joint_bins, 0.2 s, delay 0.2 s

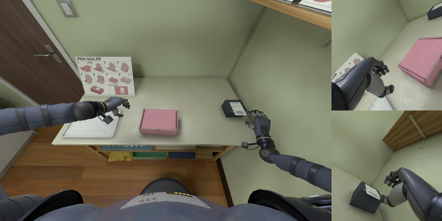R joints -12 75 -36 97 -82 -55 155, 497 -489 910, 84 -10 -54, 53 -7 84, 34, tips 15 22 125, 21 72 125, 4 71 125, -13 72 122, -27 74 110. L joints 99 70 -126 121 25 -25 65, 508 233 956, 22 -12 -97, -85 46 -25, 40, tips 15 -20 124, 21 -75 125, 4 -74 125, -13 -75 122, -27 -77 109. Torso joints 745. Base. Head 0 52. Camera 125 0 1450, 62 0 -79, 0 -100 0

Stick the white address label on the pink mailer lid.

147 100 122 94 97 137 146 92 128 128 128 128 128 128 128 128 128 128 128 128 128 128 128 128 128 128 128 128 128 128 105 128 128 128 128 128 128 128 128 128 128 128 128 128 128 128 128 128 128 128 128 128
